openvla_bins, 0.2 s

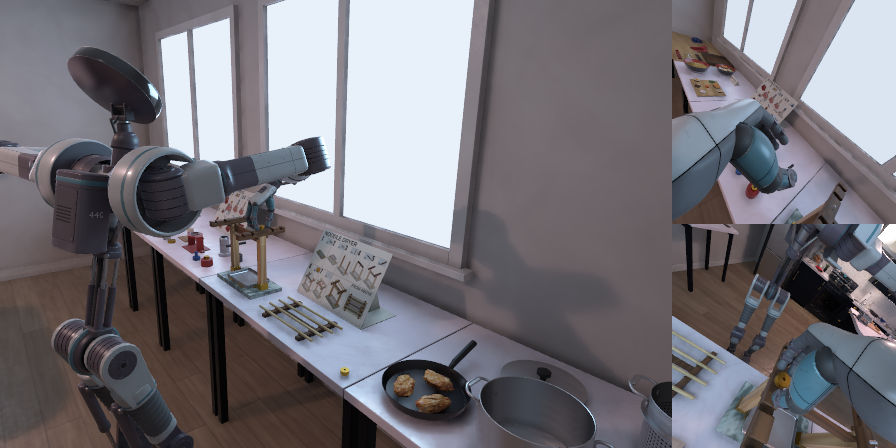R -312 2 1783, -4 96 27, -74 15 -66, 36, tips 21 29 153, 33 86 154, 8 85 155. L -678 -178 1953, 78 53 34, 24 25 -94, 47, tips 21 -24 153, 30 -91 155, 6 -91 154. Base. Camera 1577, 3 -97 -26

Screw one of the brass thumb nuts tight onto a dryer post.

127 128 128 132 47 106 73 128 128 128 128 128 128 128 128 128 128 128 128 128 128 128 99 128 128 128 128 128 128 128 128 128 128 128 128
